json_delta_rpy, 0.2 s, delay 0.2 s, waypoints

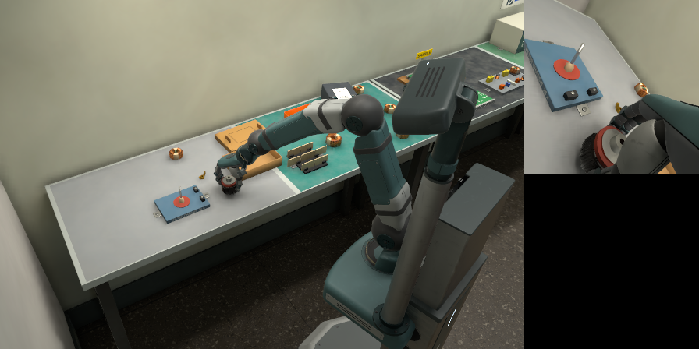R 597 104 861, 0 0 -100, 99 16 0, 51, tips 15 13 124, 22 79 125, 4 80 126. Base. Camera -267 864 1868, 52 -56 -64, -73 -69 0

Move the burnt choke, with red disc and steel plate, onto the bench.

{"arm": {"position": {"x": 0.3, "y": -0.4, "z": -12.6}, "rotation": {"roll": -0.1, "pitch": -0.1, "yaw": 0.0}, "grip": 0.38, "thumb": {"thumb_x": 1.9, "thumb_y": 28.0, "thumb_z": -5.2}, "index": {"index_x": -1.2, "index_y": -18.3, "index_z": -3.2}, "middle": {"middle_x": 0.4, "middle_y": -10.4, "middle_z": -2.2}}, "base": {"forward": 0.6, "left": 0.0, "turn_left": 0.0}}
